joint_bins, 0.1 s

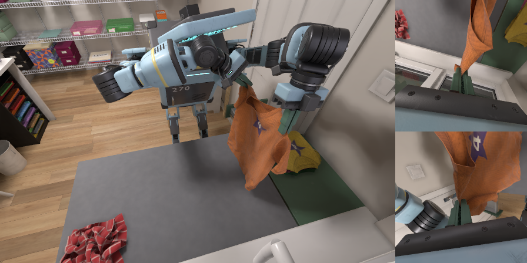R joints 137 13 -75 94 -66 56 84, 429 148 1197, 0 78 -63, 1 -63 -78, 3. L joints 144 12 -83 37 98 -103 -150, 660 156 1198, 19 -14 -97, -1 99 -14, 3. Torso joints 385. Base. Camera 943 -152 1553, -67 15 -73, 22 97 0

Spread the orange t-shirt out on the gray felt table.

128 128 128 128 128 128 128 13 128 128 128 128 128 128 128 10 128 128 128 128
